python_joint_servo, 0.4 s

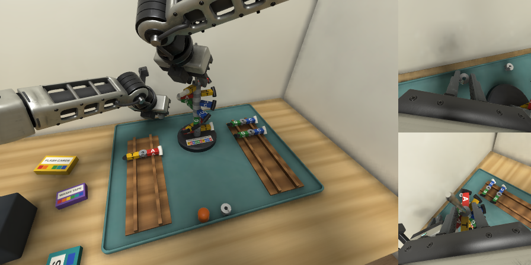R joints 125 9 -124 86 -92 79 107, 561 -104 215, 51 -39 -76, -60 -80 1, 34. L joints 86 12 -101 63 -114 45 42, 660 6 61, 59 -24 -77, -38 -93 0, 22. Torso joints 328. Base. Head -12 42. Camera 122 -17 429, 73 -16 -66, -21 -98 0
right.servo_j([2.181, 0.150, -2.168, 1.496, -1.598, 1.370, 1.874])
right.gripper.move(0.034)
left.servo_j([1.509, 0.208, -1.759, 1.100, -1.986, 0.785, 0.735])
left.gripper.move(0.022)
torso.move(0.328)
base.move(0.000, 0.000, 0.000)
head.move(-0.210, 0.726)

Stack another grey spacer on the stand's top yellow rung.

right.servo_j([2.237, 0.173, -2.122, 1.558, -1.575, 1.385, 1.843])
left.servo_j([1.552, 0.259, -1.713, 1.144, -1.865, 0.798, 0.540])
left.gripper.move(0.000)
